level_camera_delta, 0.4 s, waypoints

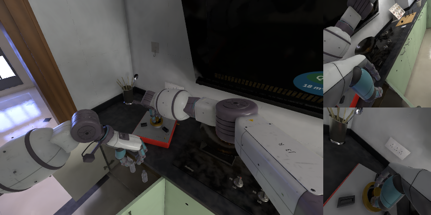R -40 639 752, 0 100 -1, 37 1 93, 30, tips 21 30 153, 30 79 154, 6 81 154. L -120 524 339, 0 100 0, -94 0 -35, 24, tips 22 -36 153, 30 -80 155, 6 -81 154. Base. Head 4 36. Camera 1547, 0 59 81, 100 0 0

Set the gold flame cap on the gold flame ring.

R501508500500500500484t502512498i500492498m500496498 L500500500500500500501t500500500i500500500m500500500 B500500500
